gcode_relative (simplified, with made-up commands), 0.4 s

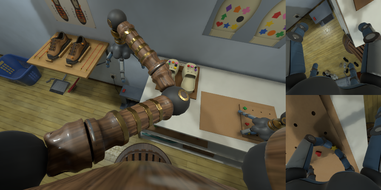R 303 -676 17, 0 0 -100, -10 99 0, 19, tips 0 -19 164, 146 0 158, 0 20 164, -143 0 160. L 633 127 258, 0 0 -100, 0 -100 0, 195, tips 0 110 179, 110 0 179, 0 -110 179, -110 0 179. Base. Camera 100 -3 851, 48 2 -87, 4 -100 0

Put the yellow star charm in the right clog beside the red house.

T1 G91 G1 X-0.1 Y0.0 Z4.3 A0.0 B0.0 C0.0 S17.2
T1 M100 (thumb) 0.0 -2.8 -0.8
T1 M100 (index) -5.7 0.0 4.6
T1 M100 (middle) 0.0 2.1 -0.7
T1 M100 (ring) 5.0 0.0 4.7
